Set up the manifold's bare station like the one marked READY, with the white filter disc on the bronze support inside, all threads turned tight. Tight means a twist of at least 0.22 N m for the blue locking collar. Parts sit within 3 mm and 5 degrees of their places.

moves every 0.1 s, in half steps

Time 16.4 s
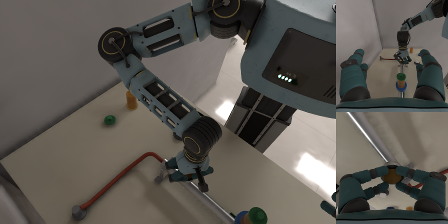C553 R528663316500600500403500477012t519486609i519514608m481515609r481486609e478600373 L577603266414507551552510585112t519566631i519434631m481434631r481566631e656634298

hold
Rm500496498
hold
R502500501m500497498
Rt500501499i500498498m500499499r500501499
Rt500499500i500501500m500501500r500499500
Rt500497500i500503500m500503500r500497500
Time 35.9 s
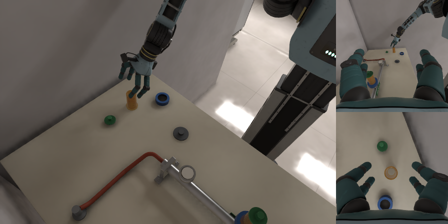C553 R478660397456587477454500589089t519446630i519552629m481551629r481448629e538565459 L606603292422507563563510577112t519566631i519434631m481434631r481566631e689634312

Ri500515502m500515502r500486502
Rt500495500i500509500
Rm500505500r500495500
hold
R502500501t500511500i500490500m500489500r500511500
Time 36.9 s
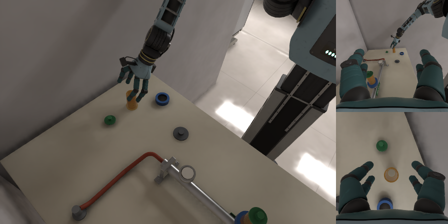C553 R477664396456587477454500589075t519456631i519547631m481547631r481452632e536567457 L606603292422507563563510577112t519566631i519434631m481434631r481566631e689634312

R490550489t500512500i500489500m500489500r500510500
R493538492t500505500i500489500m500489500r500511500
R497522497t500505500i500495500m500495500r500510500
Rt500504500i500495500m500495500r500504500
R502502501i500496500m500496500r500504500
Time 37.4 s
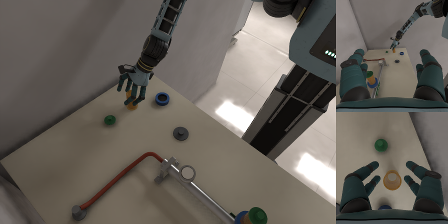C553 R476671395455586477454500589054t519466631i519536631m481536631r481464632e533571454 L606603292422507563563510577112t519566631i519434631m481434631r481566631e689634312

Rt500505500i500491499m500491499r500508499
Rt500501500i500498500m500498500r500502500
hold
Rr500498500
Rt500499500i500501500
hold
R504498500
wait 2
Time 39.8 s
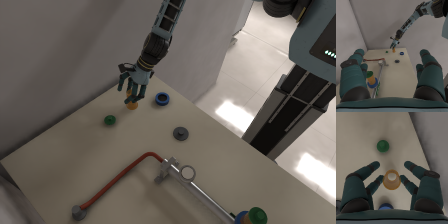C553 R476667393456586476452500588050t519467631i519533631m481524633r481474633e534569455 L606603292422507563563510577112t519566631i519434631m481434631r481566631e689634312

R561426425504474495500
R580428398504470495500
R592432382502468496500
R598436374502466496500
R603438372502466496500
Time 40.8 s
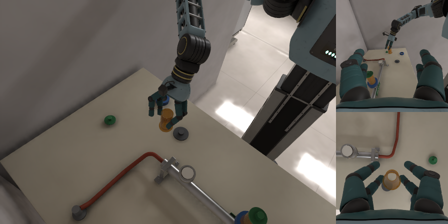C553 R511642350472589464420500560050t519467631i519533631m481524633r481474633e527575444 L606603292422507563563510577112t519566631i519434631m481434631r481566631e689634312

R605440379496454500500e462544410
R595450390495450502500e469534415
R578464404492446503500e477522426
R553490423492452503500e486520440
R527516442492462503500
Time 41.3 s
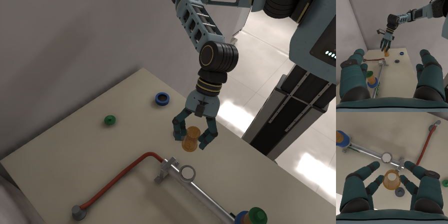C553 R528634328485588454405500531050t519467631i519533631m481524633r481474633e521582429 L606603292422507563563510577112t519566631i519434631m481434631r481566631e689634312

R511526463495476502500
R501524478
R500514491498494499500
hold
hold
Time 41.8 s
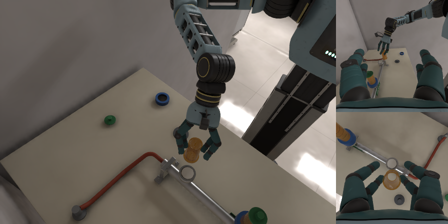C553 R529638323490586451402500521050t519467631i519533631m481524633r481474633e520584425 L606603292422507563563510577112t519566631i519434631m481434631r481566631e689634312

hold
hold
hold
hold
R499500502
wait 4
R502498496
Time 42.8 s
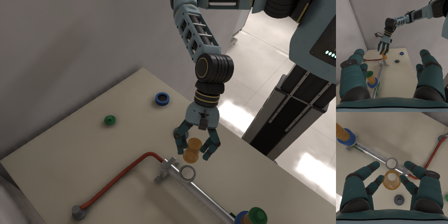C553 R529638323490586451402500520050t519467631i519533631m481524633r481474633e521584426 L606603292422507563563510577112t519566631i519434631m481434631r481566631e689634312

R501498489
R497500474
R493502457
R489508447
R490514445
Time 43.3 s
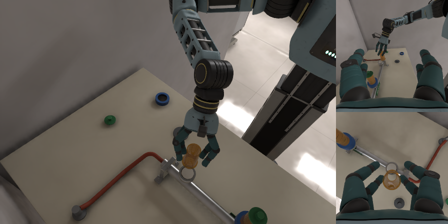C553 R528639318490587451402500520050t519467631i519533631m481524633r481474633e520586420 L606603292422507563563510577112t519566631i519434631m481434631r481566631e689634312

R493514457
R498514477
R500508491
hold
hold
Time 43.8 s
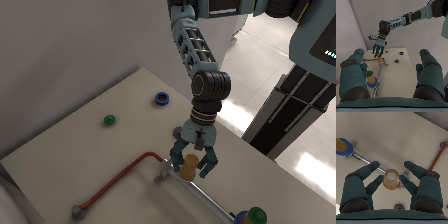C553 R526641312490587451402500520050t519467631i519533631m481524633r481474633e520589415 L606603292422507563563510577112t519566631i519434631m481434631r481566631e689634313

hold
hold
R502500501
R502502501
R502506501
R504508502
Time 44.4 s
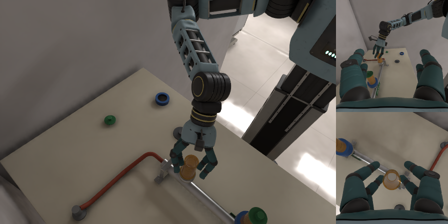C553 R526642312490586451402500520050t519467631i519533631m481524633r481474633e520589415 L606603292422507563563510577112t519566631i519434631m481434631r481566631e689634312

R503510503
R503510503
R501508503
R502498501
hold
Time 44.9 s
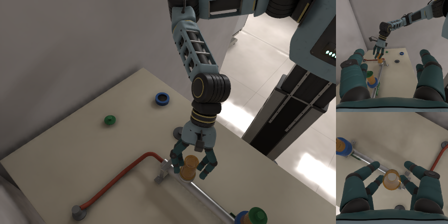C553 R527643312490586451402500520050t519467631i519533631m481524633r481474633e520589415 L606603292422507563563510577112t519566631i519434631m481434631r481566631e689634312

hold
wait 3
Rm500492499r500508499
Rm500497500r500503500
Rt500499500i500501500m500501500r500499500
Rt500496500i500504500m500503499r500497499
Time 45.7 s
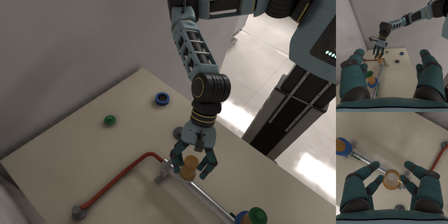C553 R527643312490586451402500520050t519467631i519533631m481526633r481473634e520589415 L606603292422507563563510577112t519566631i519434631m481434631r481566631e689634312

Rt500494500i500506500m500505499r500495499
Rt500491500i500510500m500519498r500482498
Rt500496500i500505500m500515498r500486498
Ri500502500m500510499r500491499
Rm500502499r500498499
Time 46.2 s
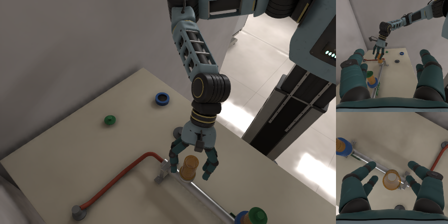C553 R526643312490586451402500520065t519460631i519541631m481540631r481459631e520589415 L606603292422507563563510577112t519566631i519434631m481434631r481566631e689634312

hold
R501498503r500501500
Rr500501500
hold
R503494503
R503488508
R507468519500502500500
R507448532501504498500
R502430543503518497500
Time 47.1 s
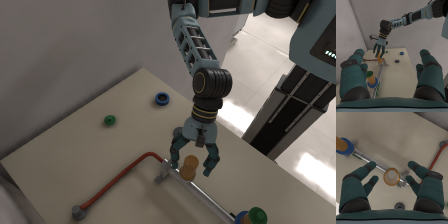C553 R527639314490586451402500521065t519460631i519541631m481540631r481460631e520588417 L606603292422507563563510577112t519566631i519434631m481434631r481566631e689634312

R493426554506532496500
R479448578505544498500
R470480603503550503500
R464514631503550503500
R462536648504548500500
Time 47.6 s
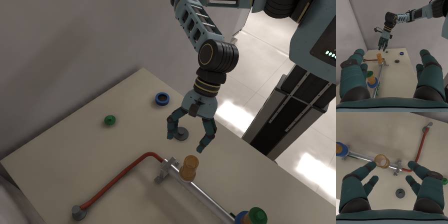C553 R523631330478587457411500546065t519460631i519541631m481540631r481460631e521582429 L606603292422507563563510577112t519566631i519434631m481434631r481566631e689634312

R465552658508542493500
R467562661513536486500
R469568662516532479500
R473572659521530474500
R473574657523530469500
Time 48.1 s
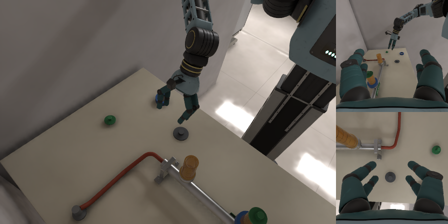C553 R516643360477592469425503566065t519460631i519541631m481540631r481460631e531571451 L606603292422507563563510577112t519566631i519434631m481434631r481566631e689634312

R476576656526528468500e544462549
R477580655526528468500e534472536
R480584654527526471500e526484525
R483590646525528474500e514492513
R486594635525526479500e500498500
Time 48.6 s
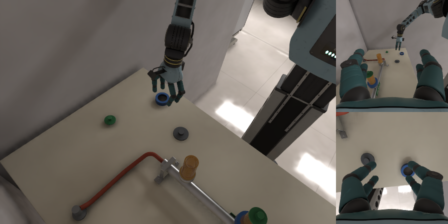C553 R511660390493599488439505579065t519460631i519541631m481540631r481460631e538565458 L606603292422507563563510577112t519566631i519434631m481434631r481566631e689634312

R490590608523524484500
R494582579518520491500
R498562547511514494500
R500540524
hold
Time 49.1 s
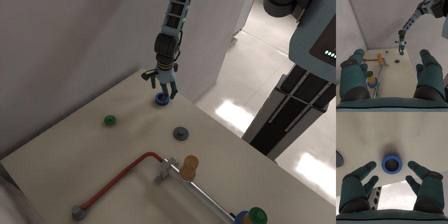C553 R509675406500600499450501587065t519460631i519541631m481540631r481460631e535567456 L606603292422507563563510577112t519566631i519434631m481434631r481566631e689634312

hold
hold
hold
R503502499t500504500i500496500m500496500r500504500
R503506499i500495500m500495500r500505500
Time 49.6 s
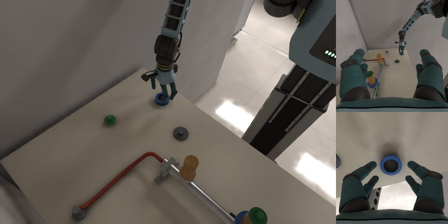C553 R509676406500600500451500587061t519462631i519539631m481539631r481461631e535567455 L606603292422507563563510577112t519566631i519434631m481434631r481566631e689634312

R503520497i500496500m500497500r500503500
R503532497t500503500i500495500m500495500r500505500
R503542497t500501500i500499500m500499500r500500499
R503544497501500503500t500499500m500501500
R503536499t500499500i500501500m500501500r500499500
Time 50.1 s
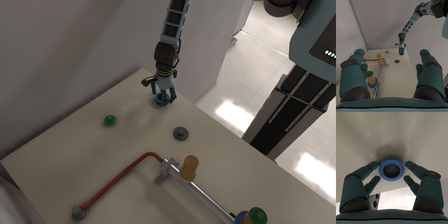C553 R509683406500600500451500587056t519464631i519536631m481536631r481464631e532571453 L606603292422507563563510577112t519566631i519434631m481434631r481566631e689634312

R503524499m500501500r500499500
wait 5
R503498499
hold
hold
Rt500512500i500488500m500488500r500512500
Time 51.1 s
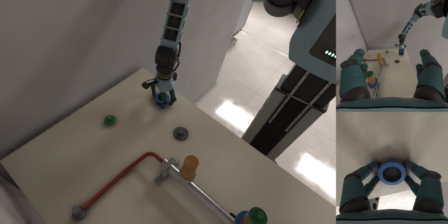C553 R509685405499600500451499587056t519464631i519536631m481536631r481463631e531572451 L606603292422507563563510577112t519566631i519434631m481434631r481566631e689634312

hold
Rt500512500i500488500m500488500r500512500
Rt500501499i500497499m500497499r500502499
Rt500504498i500492497m500491497r500507498
Rt500507497i500487496m500486496r500512497
Rt500509498i500487497m500486497r500513497
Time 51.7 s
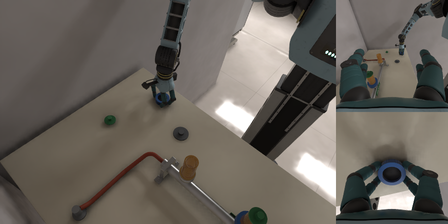C553 R509685405499600500451499587042t519471631i519529631m481530631r481470631e531572451 L606603292422507563563510577112t519566631i519434631m481434631r481566631e689634312

R504498500t500509498m500486497r500514497
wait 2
Ri500487497
R502498501
hold
R502496501
R502490501
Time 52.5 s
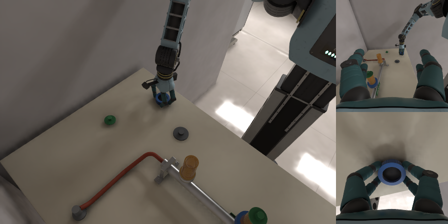C553 R510685405499600500451499587041t519472630i519528631m481530631r481470631e531572451 L606603292422507563563510577112t519566631i519434631m481434631r481566631e689634312

R503474497500494500500
R503450495500482500500
R506422478500462500500
R511396452500438500500
R517382424501418498500
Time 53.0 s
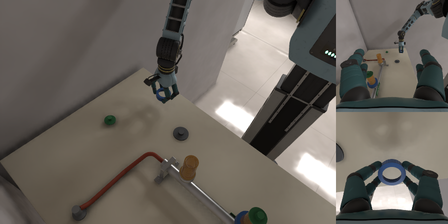C553 R510673401499600500433499575040t519472630i519528631m481530631r481470631e534568454 L606603292422507563563510577112t519566631i519434631m481434631r481566631e689634312

R523378398501406498500
R525384379501402498500
R527392365501402498500
R529400357501402498500
R531406351500404500500
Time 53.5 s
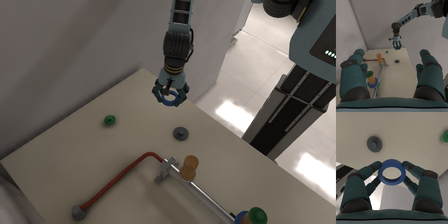C553 R515651377500600500402500520040t519472630i519528631m481530631r481470631e530571450 L606603292422507563563510577112t519566631i519434631m481434631r481566631e689634312

R533412348500404500500
R533418343500404500500e446562374
R534424341500402500500e453552355
R535428340500400500500
R535434338500396500500
